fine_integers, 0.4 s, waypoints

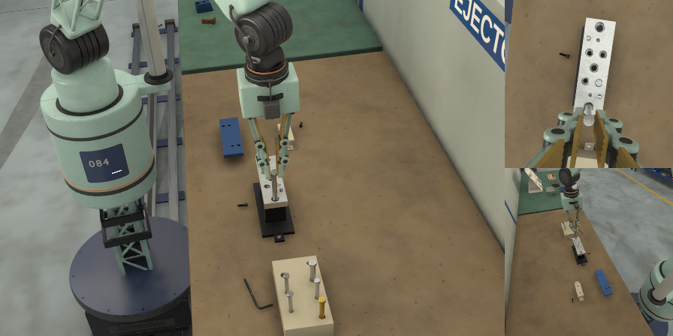R 601 401 1059, 0 0 -100, 14 99 0, 16. Base. Camera 1678 143 1944, -77 15 -62, 25 97 -7
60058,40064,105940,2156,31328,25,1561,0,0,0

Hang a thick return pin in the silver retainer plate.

60017,39997,102346,2155,31319,79,871,14,-6,-1
